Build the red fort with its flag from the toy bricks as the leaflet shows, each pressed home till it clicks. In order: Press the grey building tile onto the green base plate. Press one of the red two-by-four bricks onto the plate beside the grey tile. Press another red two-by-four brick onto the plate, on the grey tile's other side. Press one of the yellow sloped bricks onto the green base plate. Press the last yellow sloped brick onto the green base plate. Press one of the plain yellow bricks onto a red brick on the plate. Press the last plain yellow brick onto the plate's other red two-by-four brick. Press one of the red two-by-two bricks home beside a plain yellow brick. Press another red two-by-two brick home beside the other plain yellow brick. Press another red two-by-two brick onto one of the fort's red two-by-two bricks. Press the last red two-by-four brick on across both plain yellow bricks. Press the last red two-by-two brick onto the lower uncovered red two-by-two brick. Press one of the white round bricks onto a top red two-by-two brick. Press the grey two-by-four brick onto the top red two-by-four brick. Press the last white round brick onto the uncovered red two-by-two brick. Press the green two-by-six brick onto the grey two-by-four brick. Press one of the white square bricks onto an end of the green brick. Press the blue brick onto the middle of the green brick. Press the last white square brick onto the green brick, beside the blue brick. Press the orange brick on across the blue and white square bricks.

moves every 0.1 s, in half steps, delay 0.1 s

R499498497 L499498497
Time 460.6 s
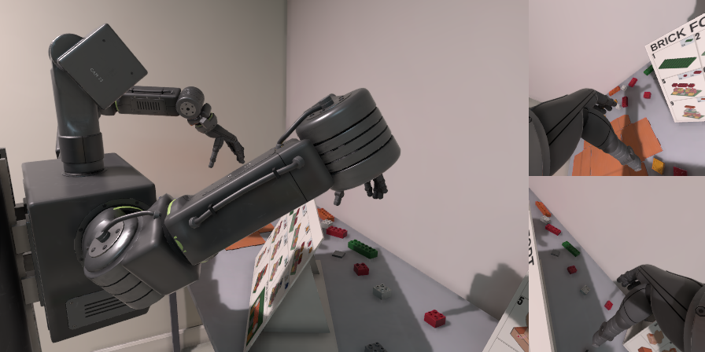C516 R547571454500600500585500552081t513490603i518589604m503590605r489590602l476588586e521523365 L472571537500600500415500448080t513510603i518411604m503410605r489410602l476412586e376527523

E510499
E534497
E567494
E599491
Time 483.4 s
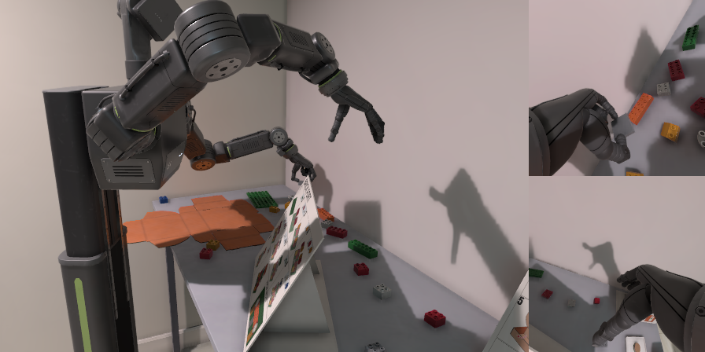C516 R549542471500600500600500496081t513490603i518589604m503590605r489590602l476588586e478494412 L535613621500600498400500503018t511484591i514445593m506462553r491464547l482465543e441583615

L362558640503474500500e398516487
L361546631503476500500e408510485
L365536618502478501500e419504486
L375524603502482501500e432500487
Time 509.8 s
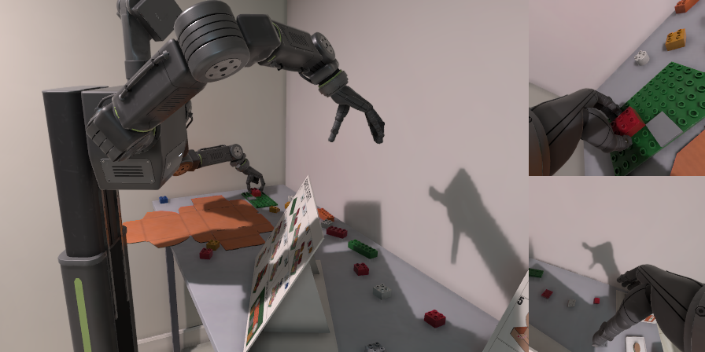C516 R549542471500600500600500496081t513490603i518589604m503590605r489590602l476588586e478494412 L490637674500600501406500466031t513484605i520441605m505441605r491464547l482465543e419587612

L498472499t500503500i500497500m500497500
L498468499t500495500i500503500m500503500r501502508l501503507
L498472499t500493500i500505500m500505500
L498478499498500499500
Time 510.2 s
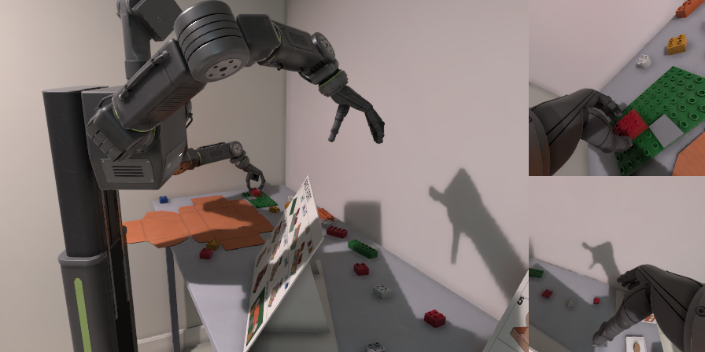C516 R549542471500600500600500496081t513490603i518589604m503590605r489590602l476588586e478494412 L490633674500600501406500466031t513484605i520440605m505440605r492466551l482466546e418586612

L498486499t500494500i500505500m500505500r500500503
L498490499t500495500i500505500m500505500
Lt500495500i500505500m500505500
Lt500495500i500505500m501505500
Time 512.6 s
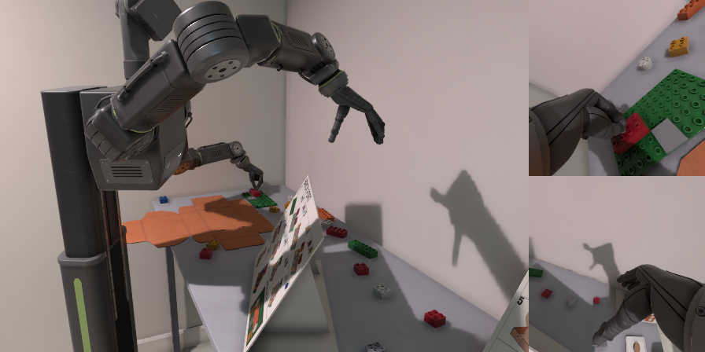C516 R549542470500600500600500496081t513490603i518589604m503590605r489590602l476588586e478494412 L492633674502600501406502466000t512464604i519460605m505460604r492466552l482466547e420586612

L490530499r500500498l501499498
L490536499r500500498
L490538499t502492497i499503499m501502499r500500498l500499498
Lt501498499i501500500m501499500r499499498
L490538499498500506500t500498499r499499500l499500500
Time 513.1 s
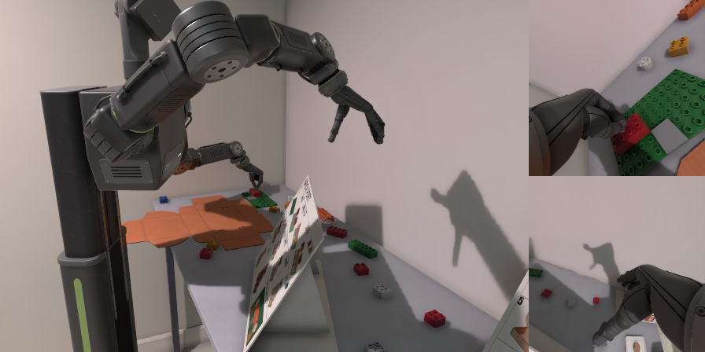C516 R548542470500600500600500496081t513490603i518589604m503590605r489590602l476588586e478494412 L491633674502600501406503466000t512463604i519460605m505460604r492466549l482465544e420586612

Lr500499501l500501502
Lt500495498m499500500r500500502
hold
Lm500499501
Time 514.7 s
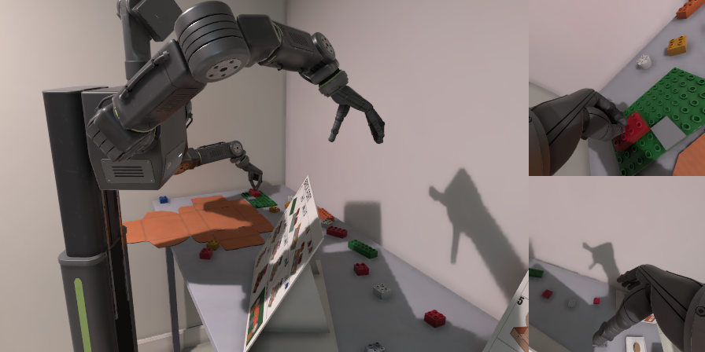C516 R549542472500600499600500496081t513490603i518589604m503590605r489590602l476588586e478494412 L491633674500600500406500465000t512464603i521458605m504458605r492465550l482466546e418586613

L543472431500492500500t499528501i500474501m500473501r500501504l500500501
L561484404500488500500t500525500m501477499r500501504l500500501
L572494388500484500500i499487498r500500502l500500501
L579498380500482497500t501506500i499494499m501495499r500500501l500500501
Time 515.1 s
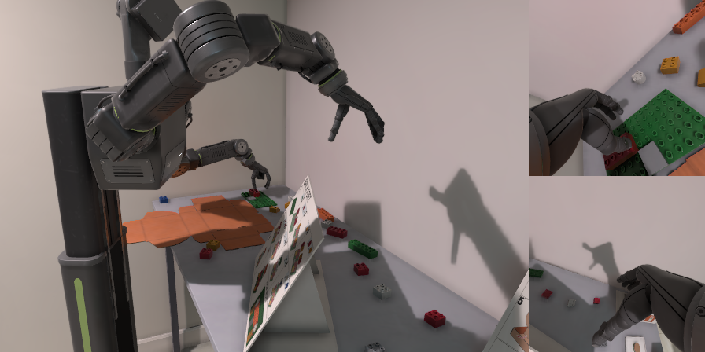C516 R549542471500600500600500496081t513490603i518589604m503590605r489590602l476588586e478494412 L498629663499600500408499461044t511489604i522433606m504432606r492467555l482466547e417588610

L580498379500482497500t501501500l500500501
L581498377500482497500i499499500m500501500l500500501
L581498377498482499500l501501502
L581498377498482499500l500500501
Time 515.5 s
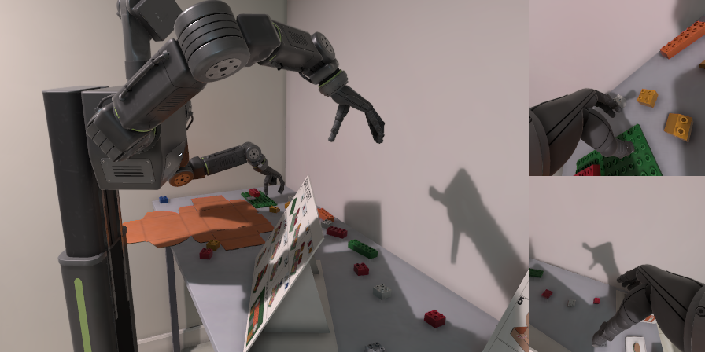C516 R549542471500600499600500496081t513490603i518589604m503590605r489590602l476588586e478494412 L511629643500600501412500452050t512492604i521429606m505429606r492467555l482466548e421595604

L580498379500482500500i499501500m501501500l500500501
L580498379500484500500l500500501
L580498379501484498500
L581498377500482497500
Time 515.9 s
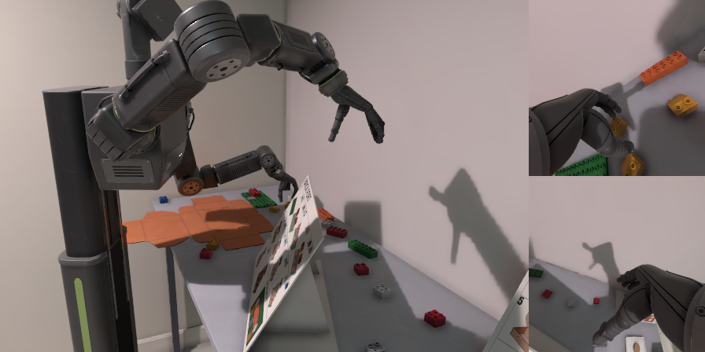C516 R549542471500600499600500496081t513490603i518589604m503590605r489590602l476588586e478494412 L524629623499600500418500443049t512492604i520430606m506430606r492467555l482467550e432601596

L581498377498482499500
L580498379498482499500e596526382
L580498379500482500500e600522352
L580498376500482500500e597508346
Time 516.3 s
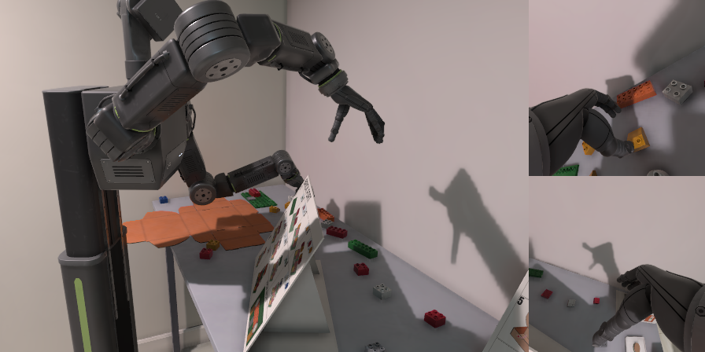C516 R549542471500600499600500496081t513490603i518589604m503590605r489590602l476588586e478494412 L538630604500600500424500435049t512492604i520430606m506430606r492467555l482467550e445605583

L581498374500484500500e590490367
L580498376501484498500e581478393
L579498380501484498500
L573500386501484498500
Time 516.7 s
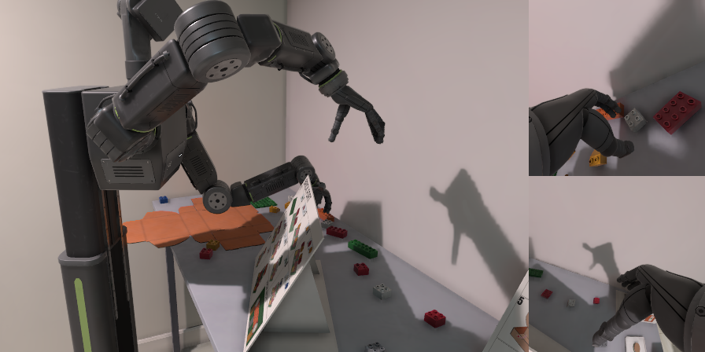C516 R549542471500600500600500496081t513490603i518589604m503590605r489590602l476588586e478494412 L551630584500600500431500428049t512492604i520430606m506430606r492467555l482467550e460605560

L560506409500488500500e556468459
L540514434500490500500e540476484
L521514466e523486501
hold
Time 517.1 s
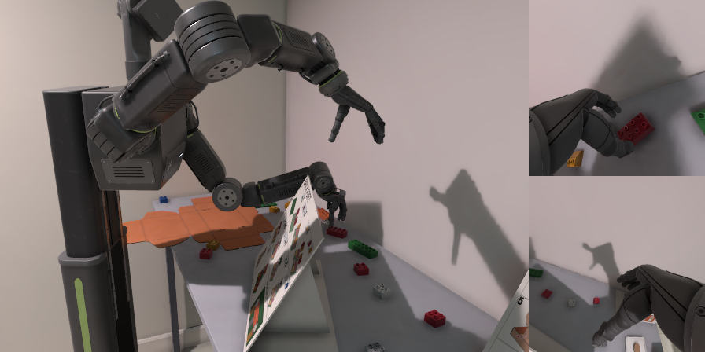C516 R549542471500600500600500496081t513490603i518589604m503590605r489590602l476588586e478494412 L561631569499600501436500423049t512492604i520430606m506430606r492467555l482467550e470600552

L501502496
hold
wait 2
L498514506t500494501i500504500m500505500
L495530512
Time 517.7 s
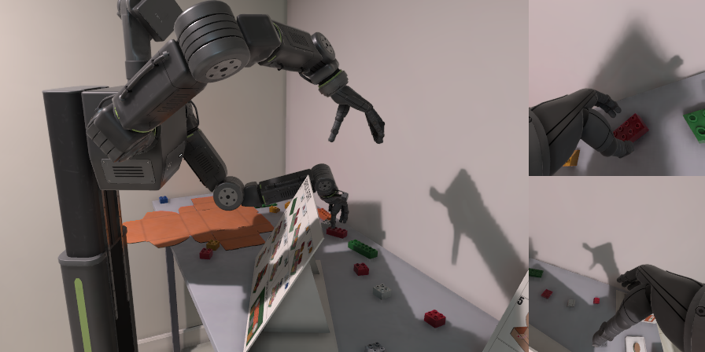C516 R549542471500600500600500496081t513490603i518589604m503590605r489590602l476588586e478494412 L562632568500600500437500422049t512492604i520430606m506430606r492467555l482467550e471600552

L495540512t500495500m500505499
L495540506t500496500i500505500m500506500
L496528502t500496500i500506500m500505500
L497514500t500496500i500506500m500505500
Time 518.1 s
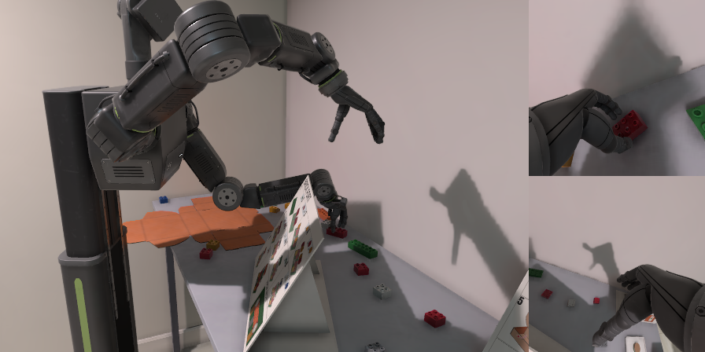C516 R549542471500600500600500496081t513490603i518589604m503590605r489590602l476588586e478494412 L561637570499600500437500422038t512486605i520434606m506436605r492467555l482467550e470600553

Lt500495500i500507500m500505500
Lt500495500i500507500m500505500
Lt500500499i500507500m499500500
Lt501494499i500503499m500502499
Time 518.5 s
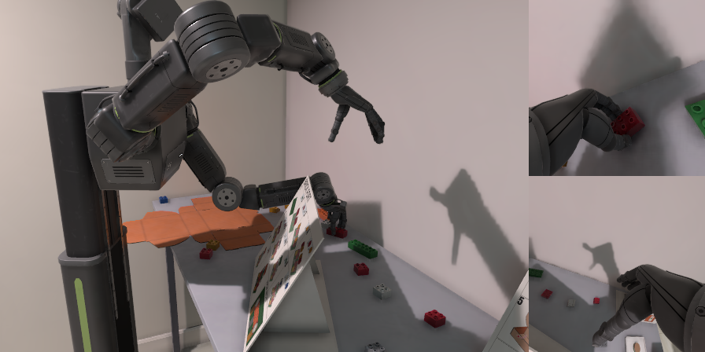C516 R549542471500600500600500496081t513490603i518589604m503590605r489590602l476588586e478494412 L561639570500600500437500422029t512483605i520442606m506441606r492467555l482467550e470600553

Lt501487497i499505498m500504498r500499498l500500498
Lt502481495i499506497m500507497r500500497l501500498
L496484502498502499500t502483496i499507498
L495460503i499509498m499507498r500500498l501500498
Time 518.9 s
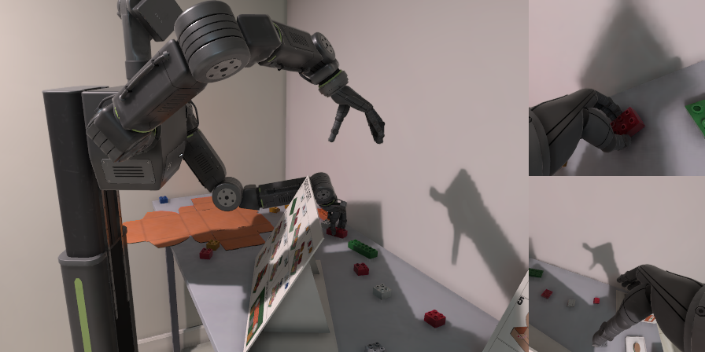C516 R549542471500600500600500496081t513490603i518589604m503590605r489590602l476588586e478494412 L561639570500600500437500422027t512482604i520442606m506442605r492466554l482467549e470600553

L482442521500506500500m499508498r500500498
L463436550500510500500r500500498l500500498e476514506
L441450578500516500500e458522512
L425468597500518500500r500500498l500500498
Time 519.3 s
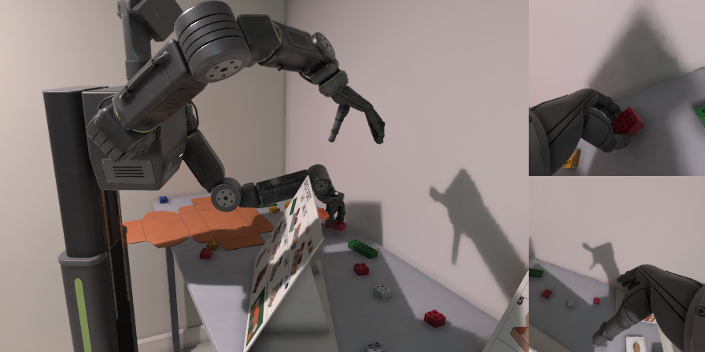C516 R549542471500600500600500496081t513490603i518589604m503590605r489590602l476588586e478494412 L559632572500600500435500424027t513481604i520442606m505442605r492466551l483467547e468602554

L418484606501518498500
L415494612503518500500
L415498612502520501500r500499498l500499498
L415498612502520501500e425514588
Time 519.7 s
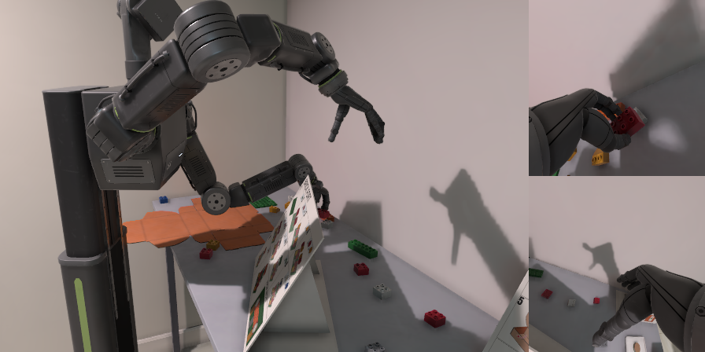C516 R549542471500600500600500496081t513490603i518589604m503590605r489590602l476588586e478494412 L547628589501600500427500431027t513481604i520442606m505442605r492467549l482467545e458606560

L416498610500520500500e419504601
L415498609500520500500e418498599
L415498609500520500500
L415496609500520500500t500484496r499499499l500499499
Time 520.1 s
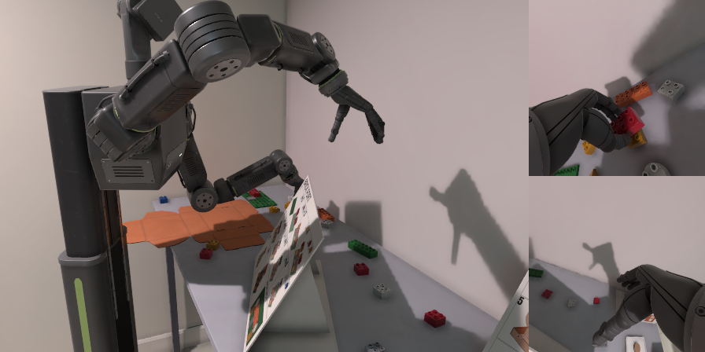C516 R549542471500600500600500496081t513490603i518589604m503590605r489590602l476588586e478494412 L533628607500600500420500440027t513481604i520442606m505442605r492466548l482466543e445608575

L415498609500520500500
L416496610500518500500
L415498609500518500500e421462583
L415498609500518500500e421454583
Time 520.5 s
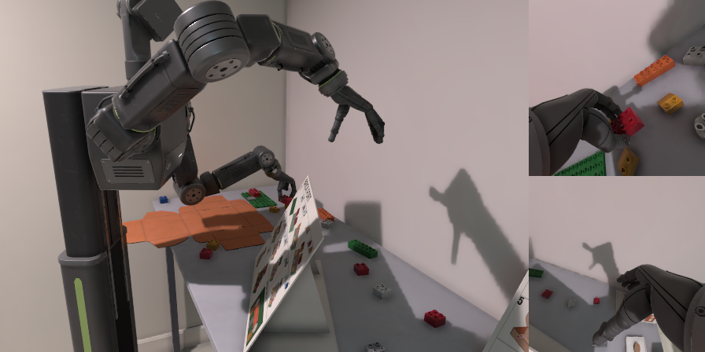C516 R549542471500600500600500496081t513490603i518589604m503590605r489590602l476588586e478494412 L520628625500600500414500450027t512481604i520442606m505442605r491465547l482465543e433605587

L418502606500520500500
L420508603500518500500
L434520586501516498500
L452534559503512500500
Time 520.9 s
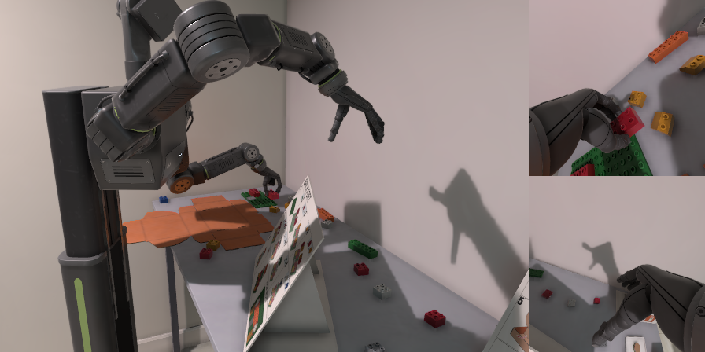C516 R549542471500600500600500496081t513490603i518589604m503590605r489590602l476588586e478494412 L506629642500600499409500460027t512481604i520442606m505442605r491465547l482465543e421598599

L473536532
Lt502485497m500508497r500499500
L495510503500502500500
hold
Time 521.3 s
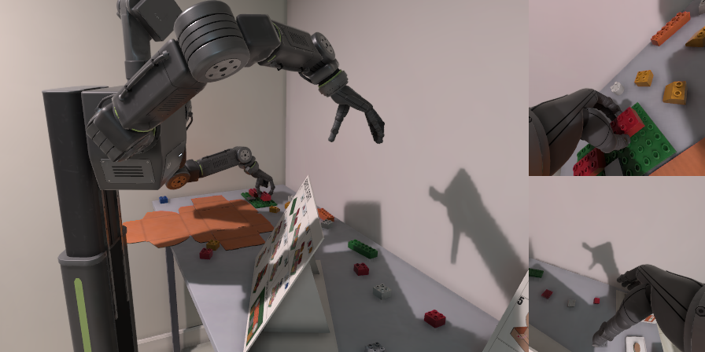C516 R549542471500600500600500496081t513490603i518589604m503590605r489590602l476588586e478494412 L501634650500600500407500464027t512481604i520442606m505442605r491465547l482465543e418596601

hold
hold
L491500498500498500500
L483502499500496500500
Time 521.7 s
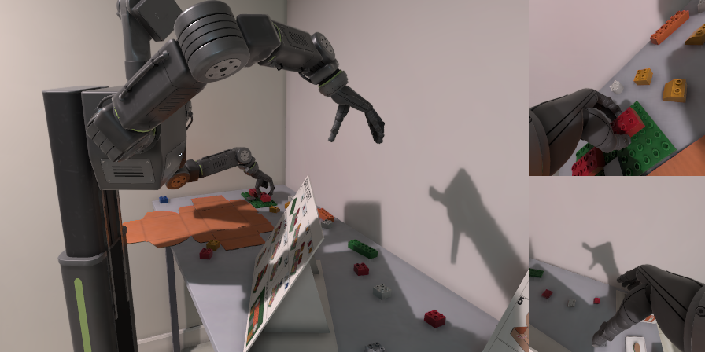C516 R549542471500600500600500496081t513490603i518589604m503590605r489590602l476588586e478494412 L500635651500600500406500465027t512482605i520443606m505442605r491464547l482465543e418596601

L483504499
L488506498
L496506499
L498506499
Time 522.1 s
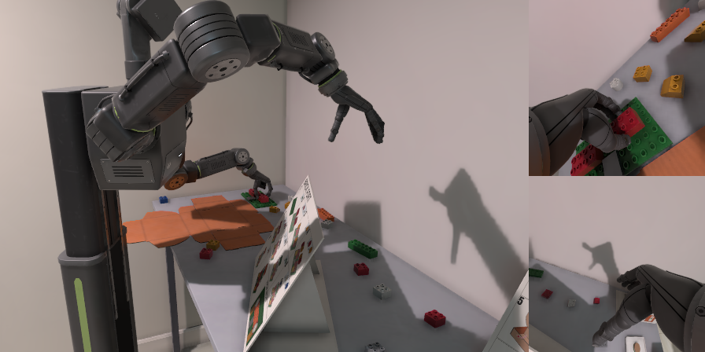C516 R549542471500600500600500496081t513490603i518589604m503590605r489590602l476588586e478494412 L498636651500600500407500464027t512482605i520443606m505442605r491464547l482465543e416597600

L498504499
L498504499
hold
L498504499
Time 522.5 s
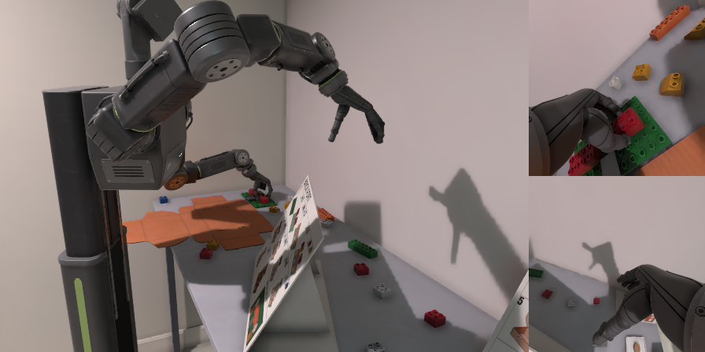C516 R549542471500600500600500496081t513490603i518589604m503590605r489590602l476588586e478494412 L498637651500600500407500463027t512482605i520443606m505442605r491464547l482465543e416597600

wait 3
L498502499t501492499i499504499m500503499
L498500499t500499500i500500501m500500501
Lt500501500i500499500m500499500
L498498499t500501500i500498500m500498500
L497492497t500502499i500498499m500498499
L497482497t500503500i500497500m500497500
L498472499t500504500i500496500m500496500
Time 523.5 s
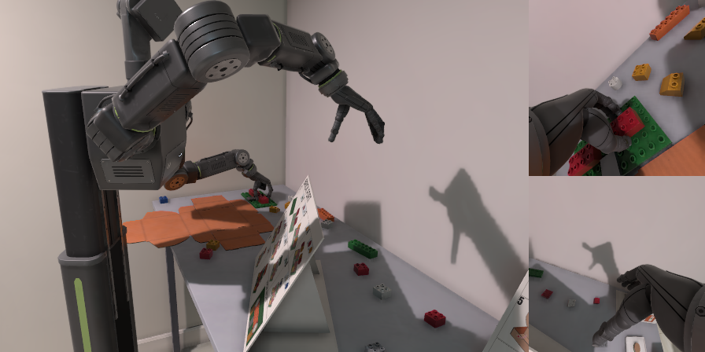C516 R549542471500600500600500496081t513490603i518589604m503590605r489590602l476588586e478494412 L498637651500600500407500463032t512485604i520440606m505440605r491464547l482465543e417597600

L498468499t501496501i500504500m500502501r500502509l501502508
L497472500t501494500i500506499m500504500
L497480500
L497486500t500493500i500506500m500505500r500500502l500500502
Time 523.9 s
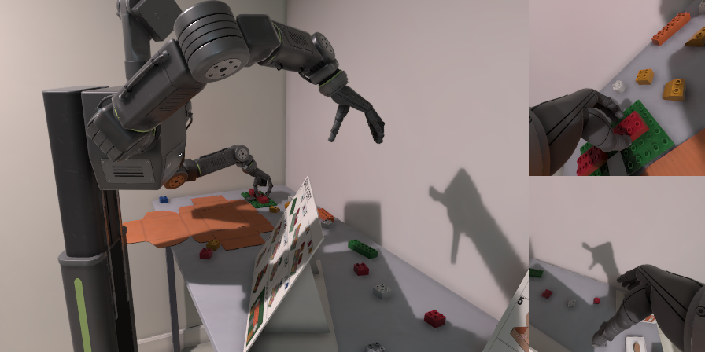C516 R549542471500600500600500496081t513490603i518589604m503590605r489590602l476588586e478494412 L498632651500600500407500463027t513482605i520443605m505441605r491466555l482467549e416596601

Lt500495500m500505500
Lt500495500i500504500m500505500
Lt500495500i500506500m500505500
Lt500495500m500505500
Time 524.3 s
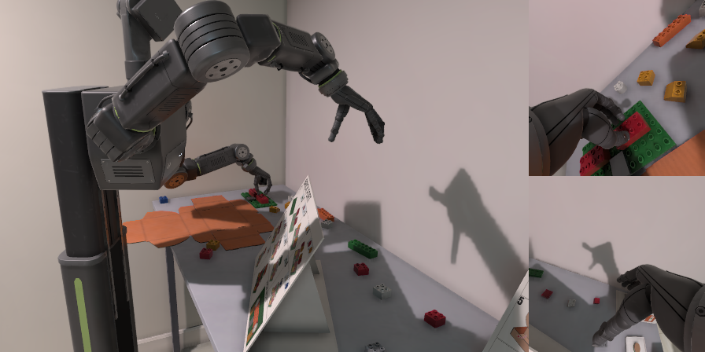C516 R549542471500600500600500496081t513490603i518589604m503590605r489590602l476588586e478494412 L498631651500600500407500463016t513476605i520448605m505447605r491466555l482467550e416596601

L497500497t500495500i500505500m500505500
L497504497t500494500i500506500m500505500
L498506499t500494500i500506500m500505500
L498508499t500494500m500505500
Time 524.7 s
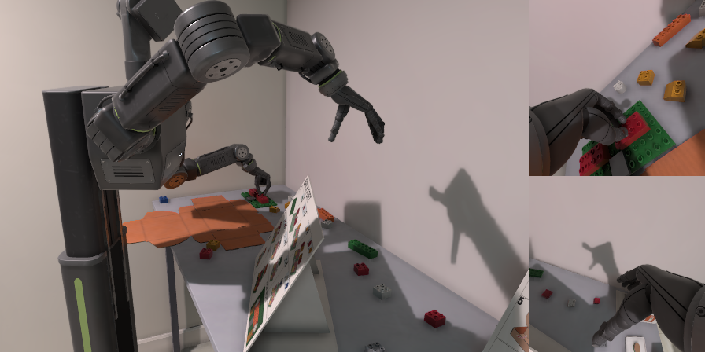C516 R549542471500600500600500496081t513490603i518589604m503590605r489590602l476588586e478494412 L498632651500600500407500463004t513470605i520454606m505452605r491466555l482467550e416596601

L498508499t500494500m500505500
L498510499t500496499i499503499m500502499
L497512497t501490496i498505498m500504498r500500499l500500499
L498516499t501489496m500505498r500500497l500500498
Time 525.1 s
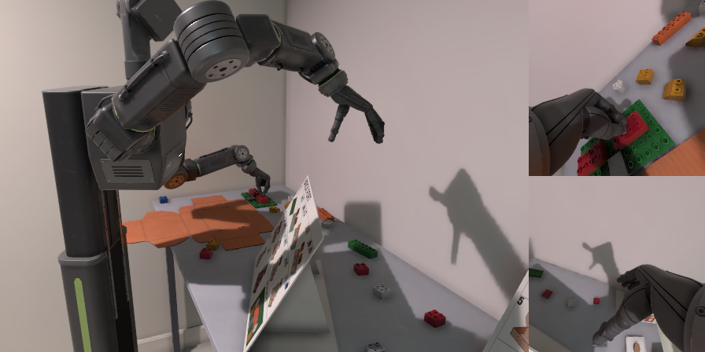C516 R549542471500600500600500496081t513490603i518589604m503590605r489590602l476588586e478494412 L498633651500600500407500463000t513466605i520458606m505457605r491466555l482467550e416596601

L496522499t502481492i497509496m499509496
L496526499l501500498
L494530500i498509496r500500498l501499498
L494532500r500500498
